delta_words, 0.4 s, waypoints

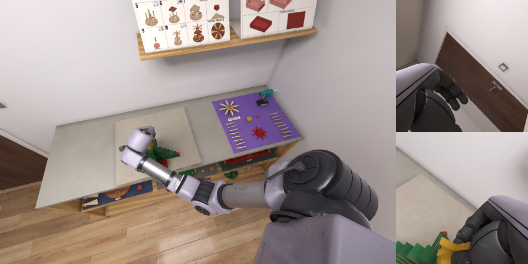R -256 694 378, -1 100 -1, -28 0 96, 4, tips 15 35 123, 21 53 125, 5 55 125, -12 42 56, -28 39 51. L -422 549 -168, -64 72 27, 57 67 -47, 42, tips 15 -18 124, 23 -76 125, 5 -75 125, -13 -76 122, -34 -76 109. Base. Head -60 58. Camera 994, 0 84 54, 100 0 0

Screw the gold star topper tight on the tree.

R left 1 near 1 cw 47 tipright 1 close 4t506537481i498479489m500479488r500500500l500500500 L right 0 tipaway 0 close 1t500500500i500500500m500501500r500500500l500500500 B500500500
